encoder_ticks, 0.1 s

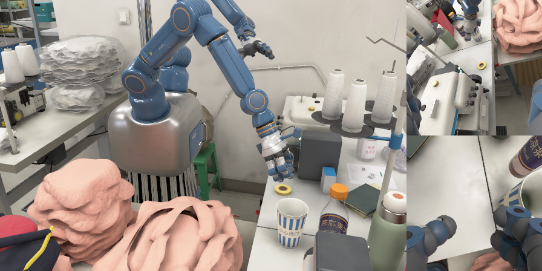R joints 3 39 -24 100 127 -5 -50, 574 -395 155, 50 -22 -84, -22 -97 13, 36, tips 0 -30 116, 15 28 117, -15 29 117. L joints -18 5 -21 131 67 47 -64, 399 48 371, 31 -84 -45, -90 -11 -42, 115, tips 0 72 116, 15 -71 117, -15 -71 117. Torso joints 174. Camera 597 -1296 670, -26 87 -42, 96 28 -2
2081,2490,1770,3183,3492,1986,1475,36,0,-30,116,15,28,117,-15,29,117,1840,2104,1807,3542,2814,2580,1316,115,0,72,116,15,-71,117,-15,-71,117,174

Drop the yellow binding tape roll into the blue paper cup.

2069,2483,1764,3198,3484,1995,1474,43,0,-36,116,15,33,117,-15,34,117,1841,2104,1807,3543,2814,2580,1315,115,0,72,116,15,-71,117,-15,-71,117,174
